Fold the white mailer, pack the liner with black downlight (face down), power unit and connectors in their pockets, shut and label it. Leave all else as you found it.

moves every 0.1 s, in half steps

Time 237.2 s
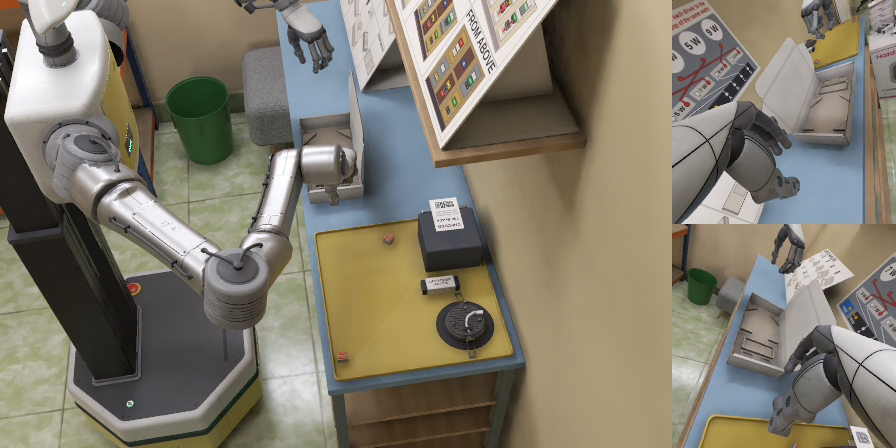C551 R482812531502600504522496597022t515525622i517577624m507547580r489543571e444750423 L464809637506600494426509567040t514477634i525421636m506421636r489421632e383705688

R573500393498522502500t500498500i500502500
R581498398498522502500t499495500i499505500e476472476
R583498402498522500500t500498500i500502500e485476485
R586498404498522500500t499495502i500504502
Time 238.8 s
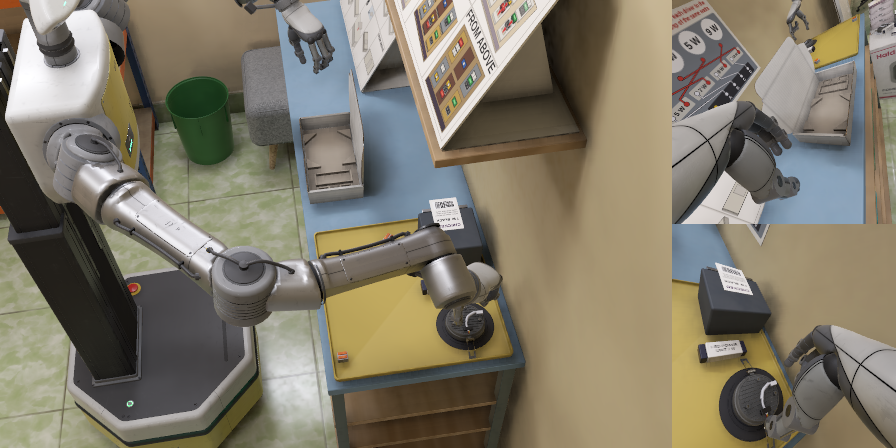C551 R547821459500600501568500573051t511505634i516598635m507547580r489543571e446752426 L465809637506600494426509567040t514477634i525421636m506421636r489421632e383705688

Rt498490500i500509500
Rt498489500i500510500
hold
hold
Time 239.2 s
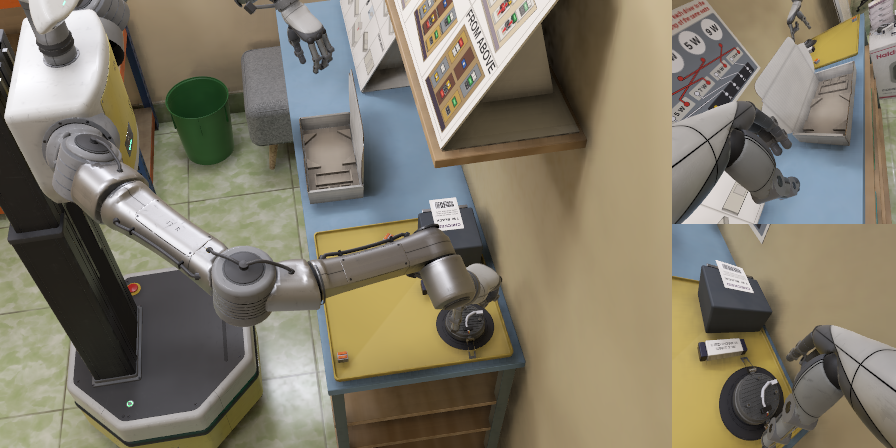C551 R546821459500600500568500573069t509493634i516610635m507547580r489543571e446752426 L464809637506600494426509567040t514477634i525421636m506421636r489421632e383705688

hold
R496498504
R496496504
hold
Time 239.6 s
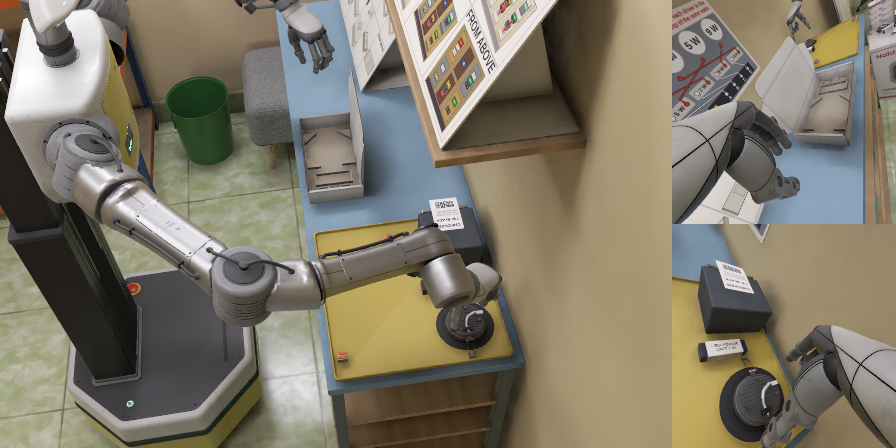C551 R546821459500600500568500573070t509492634i516609635m507547580r489543571e446752426 L464809637506600494426509567040t514477634i525421636m506421636r489421632e383705688

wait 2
Rm500500501
Rt500499500i503501500m499501512
Ri506502500m498511534
Rt500498499i507503499m499541549
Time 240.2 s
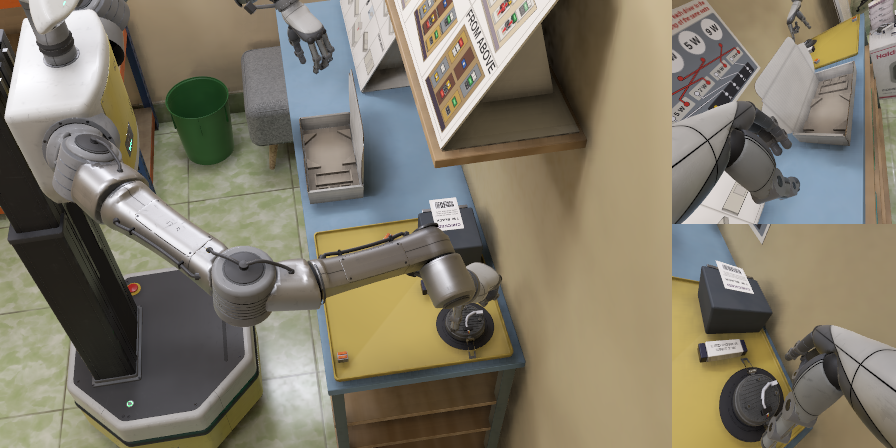C551 R546821459500600500568500573071t509492634i519609635m506548596r489543571e446752426 L464809637506600494426509567040t514477634i525421636m506421636r489421632e383705688

Ri506503499m501556540
Rm502546518
Rt500499500m501528503
Rm500513500
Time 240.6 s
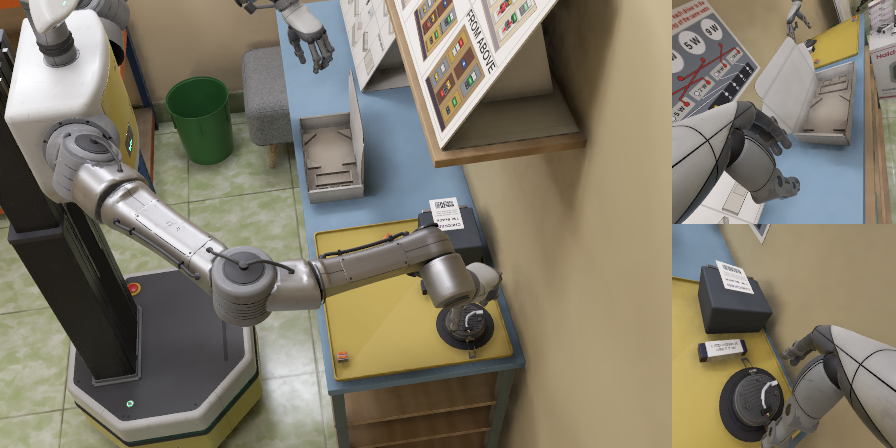C551 R546821459500600500568500573102t509490633i525608636m507609635r489543571e446752426 L464809637506600494426509567040t514477634i525421636m506421636r489421632e383705688

hold
hold
R494516501500502500500t500502501i501503499m500499500
R492536501
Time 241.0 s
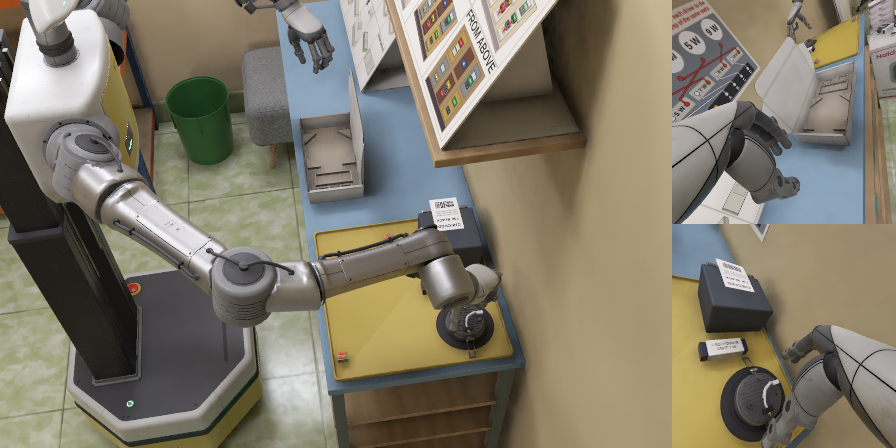C551 R546822459500600500568500573104t509490633i525608636m507612636r489543571e446753426 L464809637506600494426509567040t514477634i525421636m506421636r489421632e383705688

R492552501500502500500t500504501
R494554501t500511502i500500501m500496500r500500498
R494550501t500501500i500502499m500498500r500500501
R496536500t499504501i500499500m500496500r500500499
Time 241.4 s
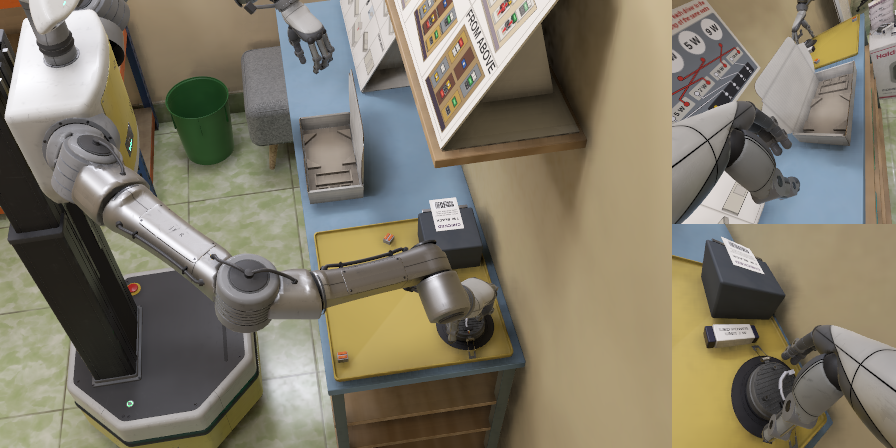C551 R545833459500600500569500572094t510498635i525607636m506609636r489543570e446759428 L464809637506600494426509567040t514477634i525421636m506421636r489421632e383705688

R496520500t499494499i500502500m500501500r500500501
hold
hold
Rt500499500m500498500
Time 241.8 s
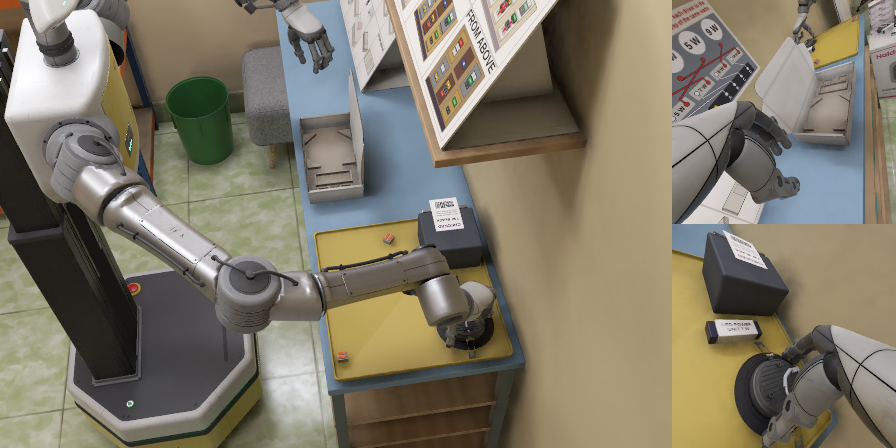C551 R545836459500600500569500572100t509493634i526609636m506610636r489543571e446760428 L464809637506600494426509567040t514477634i525421636m506421636r489421632e383705688

Rt501504500i500496500m500495500
Rt501508500i500492500m500491500
Rt501508500i500490499m500490500
Ri500491499m500489500
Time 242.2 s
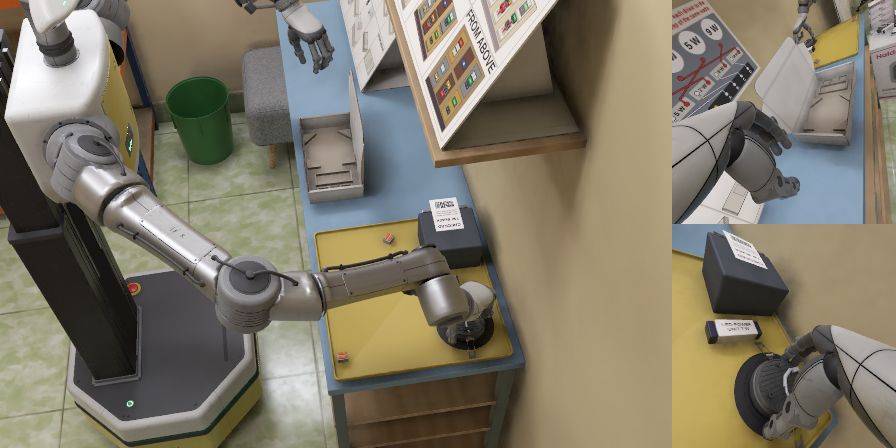C551 R545836459500600500569500572082t510501635i525599636m506599636r489543571e446760428 L464809637506600494426509567040t514477634i525421636m506421636r489421632e383705688

Rt501504499i500491500m500490500
Rt501507500i500491500m500490500
Rt502510500i500495500m500495500
Rt502510500i500502500m500501500
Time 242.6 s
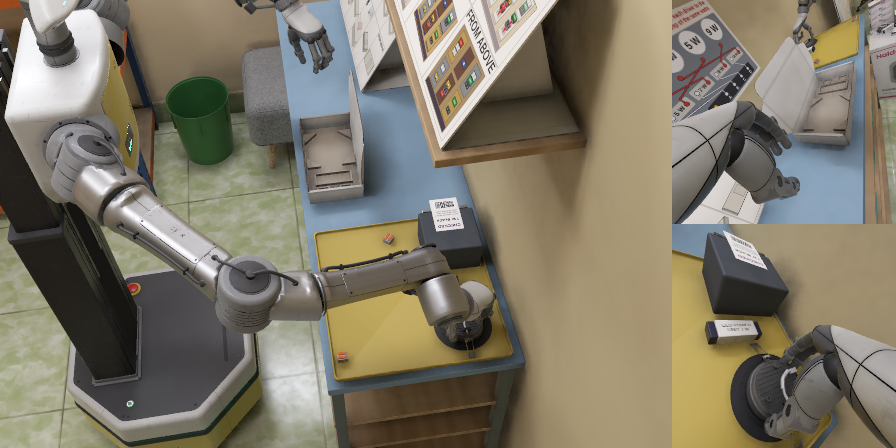C551 R545836460500600500569500572070t511506634i526593635m506591636r489543571e446760428 L464809637506600494426509567040t514477634i525421636m506421636r489421632e383705688

Rt500506500i500497500m500496499
Rt500512500i499491500m500491498r500500497
Rt500518499i499485499m500486497
Rt500520499i499488499m500488498r500500497
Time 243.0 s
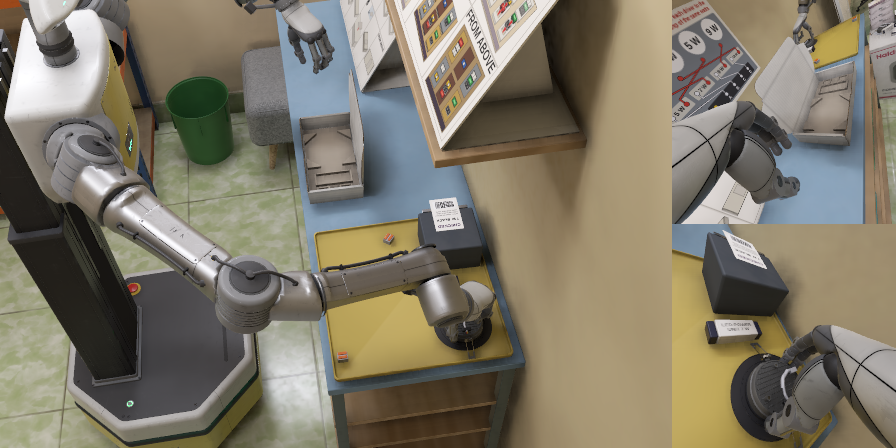C551 R545836459500600500569500572068t511507634i526592635m507590635r489543569e446760428 L464809637506600494426509567040t514477634i525421636m506421636r489421632e383705688

Rt501522498i499487499m500487498r500500497
Rt501522498r500500497
Rt501522498m500488498r500500497
Rt501522498r500501497
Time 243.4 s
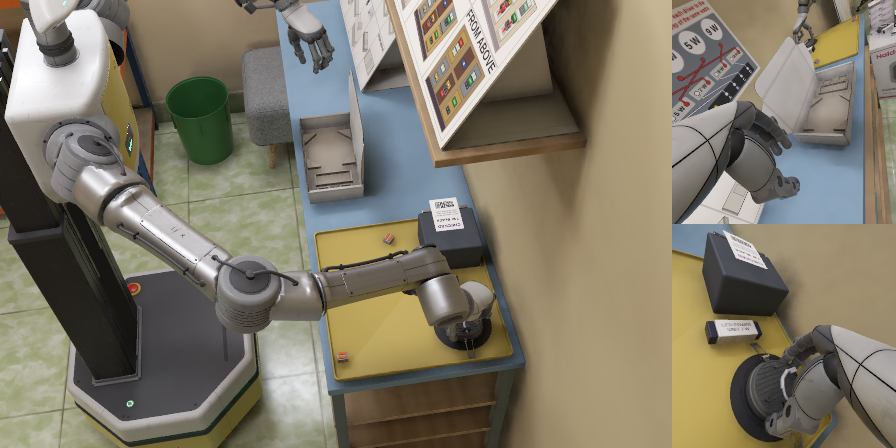C551 R545836459500600500569500572068t511507634i526591635m507590635r489544565e446760428 L464809637506600494426509567040t514477634i525421636m506421636r489421632e383705688

Rt501523498r500501497
R498496500t501523498r500501497
R498490500t501522498r500501498
R498482500t501522498
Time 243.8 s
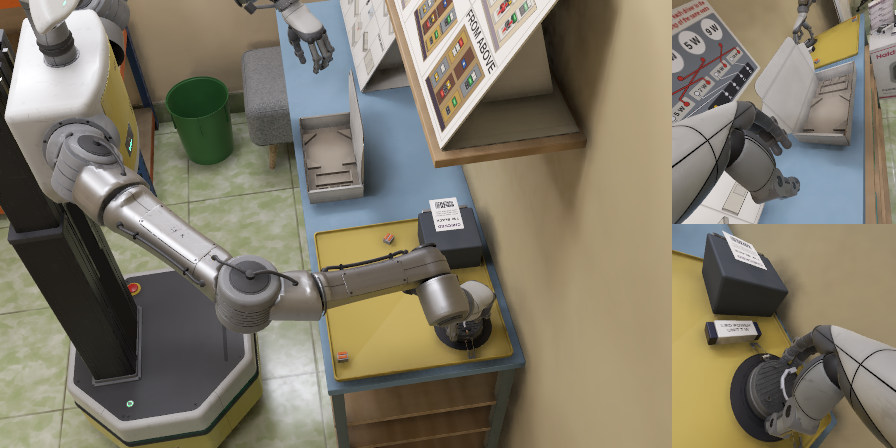C551 R545835459500600500569500572068t511507634i526591635m507590635r489545561e446760428 L464809637506600494426509567040t514477634i525421636m506421636r489421632e383705688

R498476500t501522498r500502499
R496472500t501523498
R496470502t501523498e504480500
R498472500t501523498
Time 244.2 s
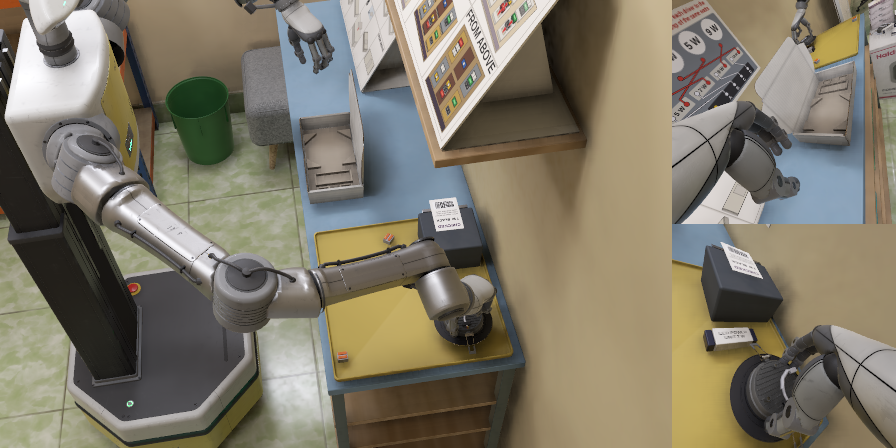C551 R545831459500600500569500572068t511506634i526591635m507589635r489547560e446757427 L464809637506600494426509567040t514477634i525421636m506421636r489421632e383705688

R498480500t501523498
Rt501523498
Rt501523498
Rt501523498
R494494503t501523498
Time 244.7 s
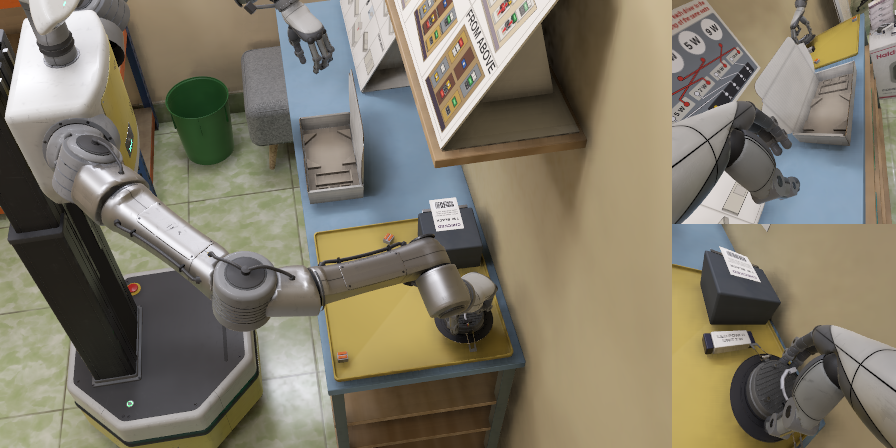C551 R545829459500600500569500572068t511506634i526591635m507589635r489547560e446755426 L464809637506600494426509567040t514477634i525421636m506421636r489421632e383705688

R478478506t501523498
R457460512500498500500t501523498
R428460529500496500500t501523498
R406472545500496500500t501523498
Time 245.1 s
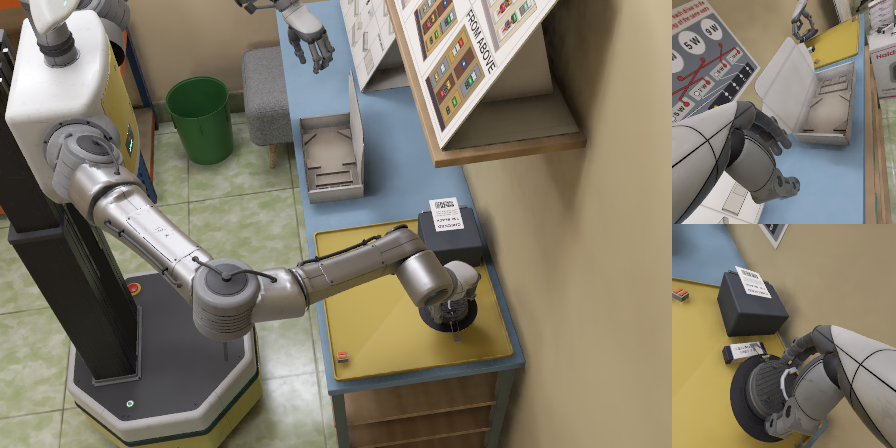C551 R535822463501600499568500573068t511506634i526591635m507589635r489547560e440750419 L464809637506600494426509567040t514477634i525421636m506421636r489421632e383705688

R395484556502494500500t501523498
R393488562502494500500t501523498
R396492568502494502500t501523498
R402492573502494502500t501523498
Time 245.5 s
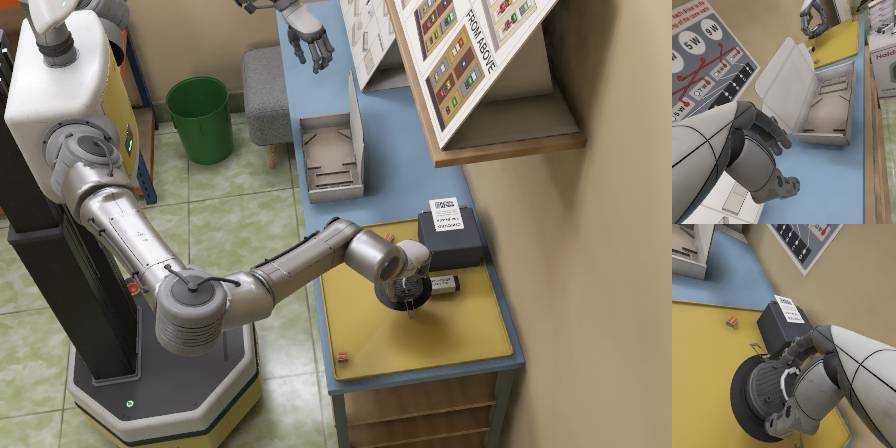C551 R515820474501600499565500576068t511506634i526591635m507589635r489547560e428744409 L464809637506600494426509567040t514477634i525421636m506421636r489421632e383705688

R409494583500494502500t501523498e485494489
R416494590500494502500t501523498e498504496
R425494597502494500500t501523498e507520505
R433496601502494500500t501523498e521532514
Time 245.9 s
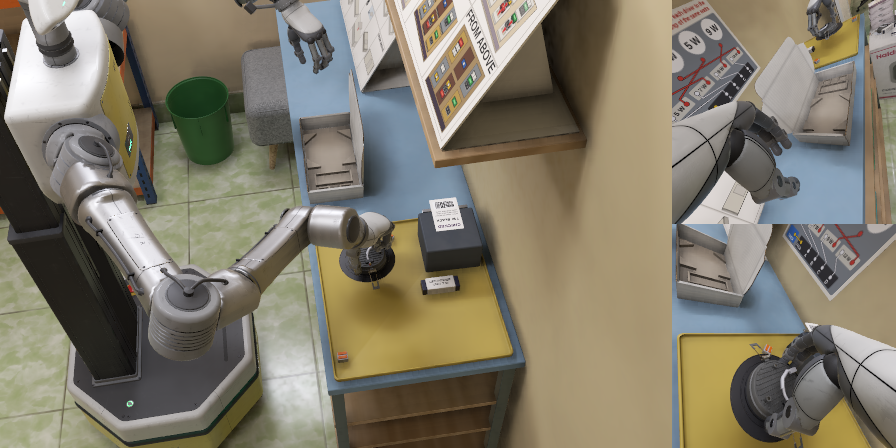C551 R496819494501600499562500578068t511506634i526591635m507589635r489547560e426744407 L464809637506600494426509567040t514477634i525421636m506421636r489421632e383705688

R439498604t501523498e532536523
R441498606500496500500t501523498e541544532
R446496609500494500500t501523498
R450496611502494500500t501523498
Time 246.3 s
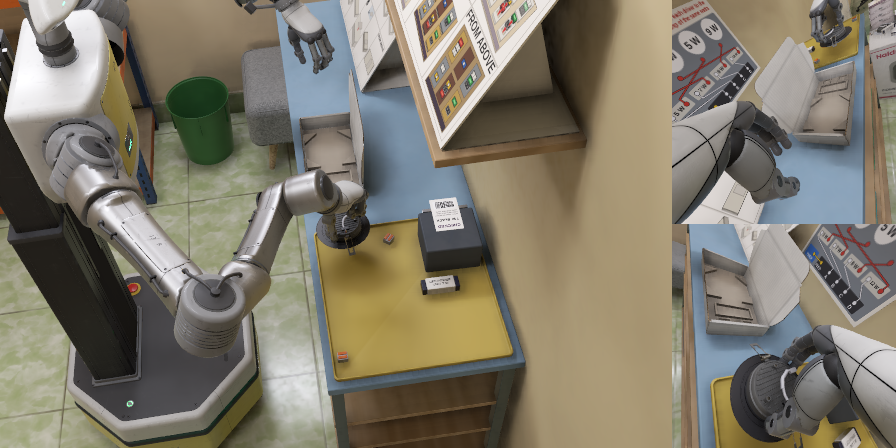C551 R484819516501600499559500580068t511507634i526591635m507589635r489547560e434753414 L464809637506600494426509567040t514477634i525421636m506421636r489421632e383705688

R458496612t501523498
R466498614502496500500t501523498
R477498617t501523498
R485498618500498500500t501523498e570540602
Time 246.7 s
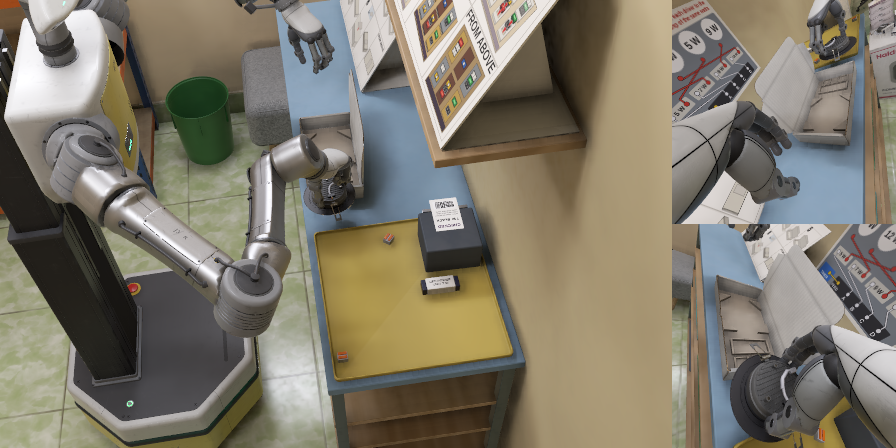C551 R477819540501600500558499582068t511507634i526591635m507589635r489547560e446765429 L464809637506600494426509567040t514477634i525421636m506421636r489421632e383705688

R493496619t501523498e566532608
R497496619t501523498e559528613
R497496619t501523498e551524616
R497498619t501523498e543520617
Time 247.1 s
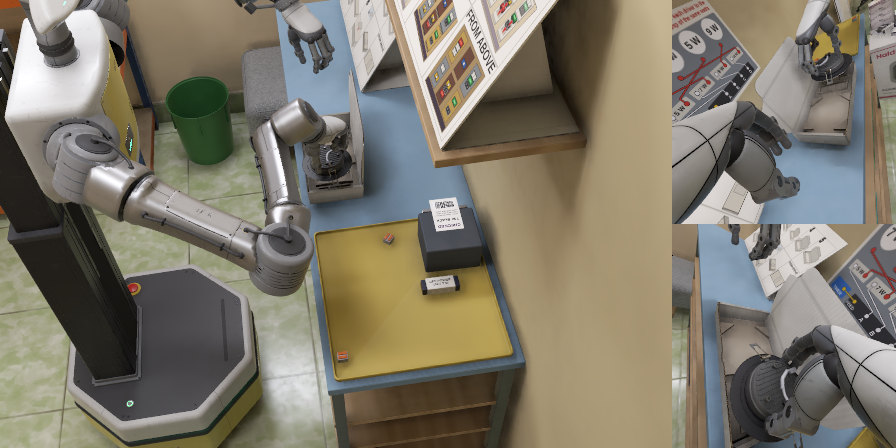C551 R476819566501600499558500582067t511507634i526591635m507589635r489547560e458771453 L464809637506600494426509567040t514477634i525421636m506421636r489421632e383705688

R497498617t501523498
R498502613t501523498
R501522594t501523498
R502546568t501523498
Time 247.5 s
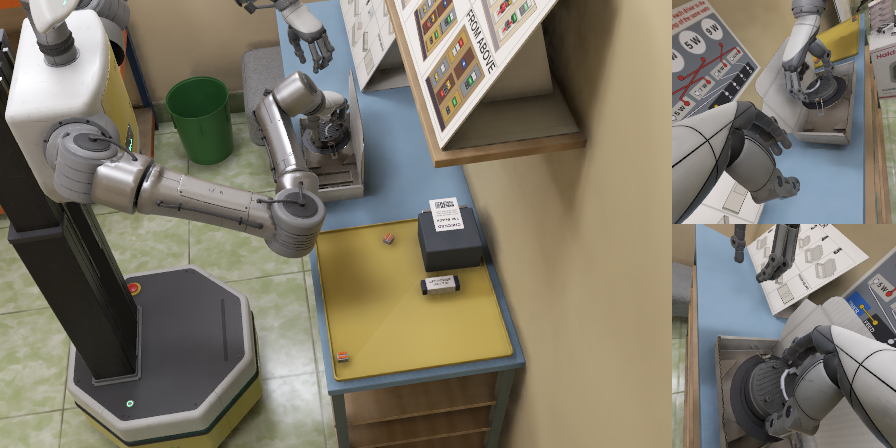C551 R475822588501600499558500582067t511507634i526591635m507589635r489547560e463774476 L464809638506600494426509567040t514477634i525421636m506421636r489421632e383705688

R501558534t501523498
R501552510t501523498
R500530498t501523498
R500510496t501523498
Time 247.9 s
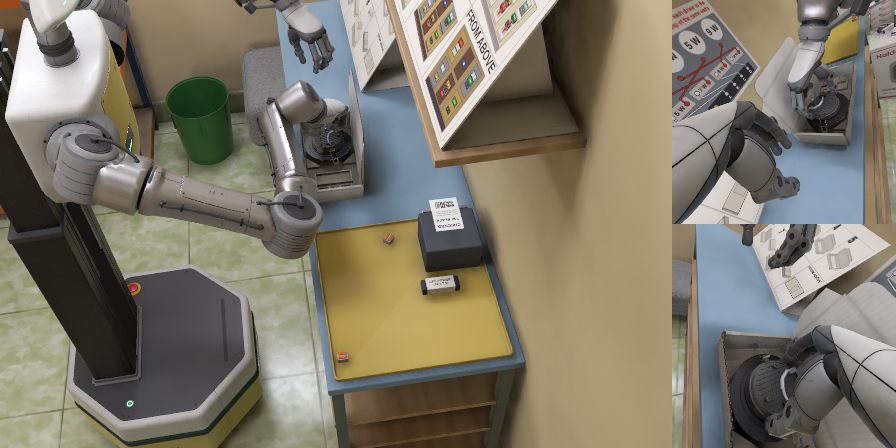C551 R476831591501600500558500582067t511507634i526591635m507589635r489547560e460781481 L464809637506600494426509567040t514477634i525421636m506421636r489421632e383705688

Rt501523498
Rt501523498
Rt501523498
Rt501523498
R499498494t501523498
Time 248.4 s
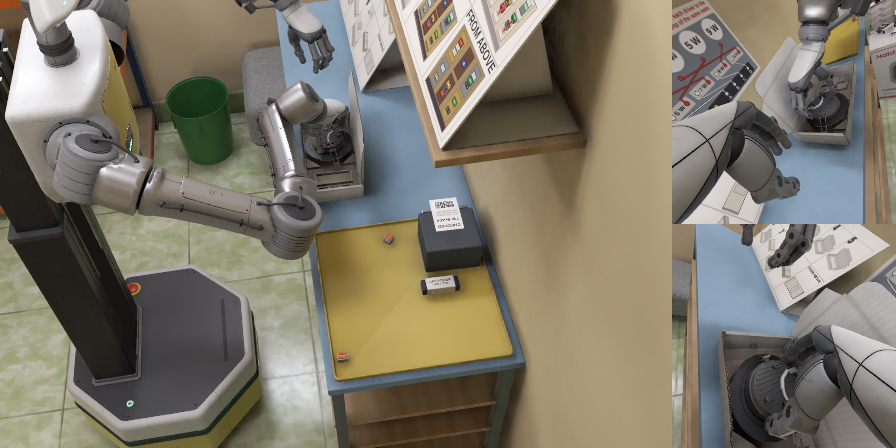C551 R476831591501600500558499582067t511507634i526591635m507589635r489547560e460782481 L464809637506600494426509567040t514477634i525421636m506421636r489421632e383705688

R499498494t501523498e502492498
Rt501523498
Rt501523498
Rt501523498
Rt501523498
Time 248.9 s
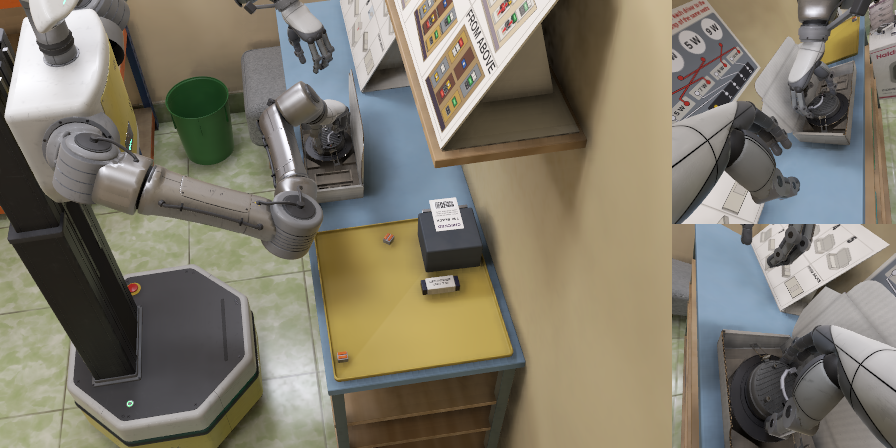C551 R476831591501600500558499582067t511507634i526591635m507589635r489547560e460781481 L464809637506600494426509567040t514477634i525421636m506421636r489421632e383705688

R500500496498500498500t501523498
R500502496496500498500t501523498
R500504498494500499500t501523498
R500506498492500499500t501523498
